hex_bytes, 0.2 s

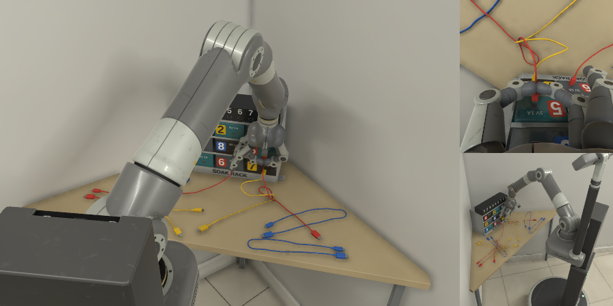R 103 845 1110, -2 99 15, -98 -5 17, 0, tips 0 -11 159, 30 95 176, 0 8 161, -30 95 176. Base. Camera 955, 0 59 81, 100 1 0

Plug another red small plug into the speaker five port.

7EE8077CA7FF7DD7C7FF88008397D48008008008007B27AE800800800800800800
